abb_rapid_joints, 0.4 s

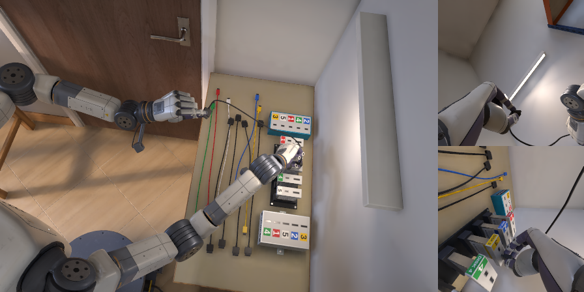R joints 42 21 12 66 5 -58 -60, 716 -546 932, 23 -68 -70, 93 37 -6, 3, tips 13 38 125, 24 56 126, 5 56 126, -10 43 56, -22 42 50. L joints 86 9 -98 84 -69 -32 140, 605 -232 1164, 58 -77 -27, 2 35 -94, 0, tips 16 -35 124, 16 -53 126, 7 -45 63, -10 -43 56, -22 -42 51. Torso joints 702. Base. Camera 207 -480 2000, 37 17 -91, 50 -86 4
T_ROB_R: MoveAbsJ [42.4,21.5,12.3,65.9,5.3,-58.3,-59.6], vmax, fine, tool0;
T_ROB_R: g_MoveTo 2.9;
T_ROB_R: Set_thumb [13.3,38.0,124.5];
T_ROB_R: Set_index [24.0,55.6,125.6];
T_ROB_R: Set_middle [5.4,56.1,125.6];
T_ROB_R: Set_ring [-10.0,43.2,55.6];
T_ROB_R: Set_little [-22.0,41.8,50.4];
T_ROB_L: MoveAbsJ [85.8,9.4,-98.1,83.9,-68.6,-32.3,140.4], vmax, fine, tool0;
T_ROB_L: g_MoveTo 0.0;
T_ROB_L: Set_thumb [15.7,-35.3,123.6];
T_ROB_L: Set_index [16.3,-53.1,125.8];
T_ROB_L: Set_middle [6.5,-44.8,63.1];
T_ROB_L: Set_ring [-9.9,-43.3,55.6];
T_ROB_L: Set_little [-21.8,-41.6,51.0];
Set_torso [701.5];
Set_base [0.0,0.0,0.0];

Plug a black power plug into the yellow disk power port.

T_ROB_R: MoveAbsJ [41.7,21.9,12.5,61.3,6.3,-54.3,-60.5], vmax, fine, tool0;
T_ROB_R: g_MoveTo 0.0;
T_ROB_R: Set_thumb [18.8,69.8,109.6];
T_ROB_R: Set_index [20.6,40.7,119.2];
T_ROB_R: Set_middle [5.0,40.6,117.6];
T_ROB_R: Set_ring [-10.2,43.4,55.4];
T_ROB_R: Set_little [-21.2,41.0,51.1];
T_ROB_L: MoveAbsJ [85.7,9.3,-98.1,83.8,-68.7,-32.4,140.5], vmax, fine, tool0;
T_ROB_L: Set_thumb [18.6,-56.7,114.9];
T_ROB_L: Set_index [21.0,-31.5,115.8];
T_ROB_L: Set_middle [6.5,-44.8,63.0];
T_ROB_L: Set_ring [-10.3,-42.7,55.6];
T_ROB_L: Set_little [-21.4,-41.5,51.0];
